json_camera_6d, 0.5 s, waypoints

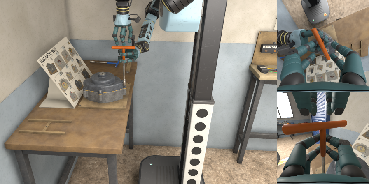R -80 -174 1223, -45 39 -80, -89 -21 40, 0, tips 19 -8 130, 19 5 130, -19 7 130, -19 -6 130. L -74 -250 1194, -1 88 47, -43 42 -80, 40, tips 19 28 131, 19 -28 131, -19 -28 131, -19 28 131. Base. Camera 1520, 0 -88 -47
{"right": {"position": [-0.080, -0.174, 1.223], "rotation": [0.012, -0.896, -0.444, -0.891, -0.211, 0.401], "gripper": 0.000, "thumb": [0.019, -0.008, 0.130], "index": [0.019, 0.005, 0.130], "middle": [-0.019, 0.007, 0.130], "ring": [-0.019, -0.006, 0.130]}, "left": {"position": [-0.074, -0.250, 1.194], "rotation": [0.903, 0.209, -0.375, -0.429, 0.417, -0.801], "gripper": 0.040, "thumb": [0.019, 0.028, 0.131], "index": [0.019, -0.028, 0.131], "middle": [-0.019, -0.028, 0.131], "ring": [-0.019, 0.028, 0.131]}, "base": [0.000, 0.000, 0.000]}

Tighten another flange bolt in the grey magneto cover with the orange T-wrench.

{"right": {"position": [-0.080, -0.174, 1.224], "rotation": [0.013, -0.895, -0.445, -0.891, -0.212, 0.401], "gripper": 0.000, "thumb": [0.019, -0.006, 0.129], "index": [0.019, 0.003, 0.129], "middle": [-0.019, 0.005, 0.129], "ring": [-0.019, -0.003, 0.129]}, "left": {"position": [-0.071, -0.230, 1.206], "rotation": [0.981, 0.096, -0.171, -0.196, 0.453, -0.869], "gripper": 0.040, "thumb": [0.019, 0.028, 0.131], "index": [0.019, -0.028, 0.131], "middle": [-0.019, -0.029, 0.131], "ring": [-0.019, 0.029, 0.131]}, "base": [0.000, 0.000, 0.000]}
